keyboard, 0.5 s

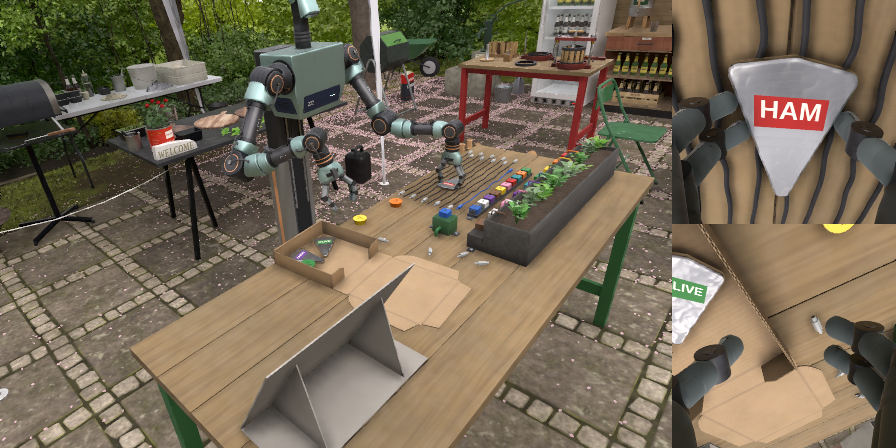R -27 683 1400, 32 94 -7, 84 -25 49, 59, tips 0 -38 146, 12 37 147, -12 37 147. L 431 814 1779, 0 100 0, -74 0 67, 65, tips 0 45 145, 12 -41 147, -12 -32 147. Base. Camera 832, -4 48 88, 100 8 0

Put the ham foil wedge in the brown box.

L> x20 thumb 0 -12 -1 index 0 10 -1 middle 0 6 -2
